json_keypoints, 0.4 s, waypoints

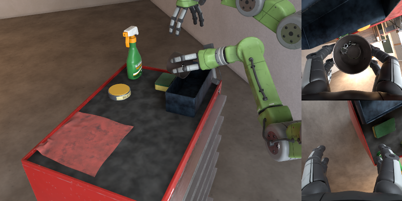R 622 -452 1155, 0 0 -100, 42 91 0, 126, tips 18 -74 147, 18 74 147, -18 74 147, -18 -74 147. L 562 -216 1105, 91 -10 -41, 25 91 33, 71, tips 19 45 147, 18 -42 147, -18 -43 147, -18 44 147. Camera 257 683 1606, 36 -74 -57, -91 -41 -4
{"right": {"points": [622.3, -451.8, 1274.9, 591.5, -517.9, 1154.9, 653.2, -385.5, 1155.0], "thumb": [18.4, -73.8, 146.7], "index": [18.4, 73.6, 146.7], "middle": [-18.4, 73.7, 146.7], "ring": [-18.4, -73.7, 146.7]}, "left": {"points": [453.6, -204.0, 1153.9, 573.7, -174.2, 1119.6, 551.1, -257.5, 1089.8], "thumb": [18.5, 45.3, 146.8], "index": [18.4, -42.0, 146.8], "middle": [-18.4, -42.5, 146.7], "ring": [-18.4, 43.7, 146.8]}}

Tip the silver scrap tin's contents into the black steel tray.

{"right": {"points": [622.7, -452.0, 1274.1, 592.1, -518.5, 1154.2, 653.6, -386.0, 1154.0]}, "left": {"points": [443.8, -208.9, 1123.5, 565.7, -179.2, 1112.3, 558.0, -252.8, 1093.7], "thumb": [18.4, 37.4, 146.6], "index": [18.4, -28.0, 145.6], "middle": [-18.4, -28.5, 145.6], "ring": [-18.4, 29.4, 145.7]}}
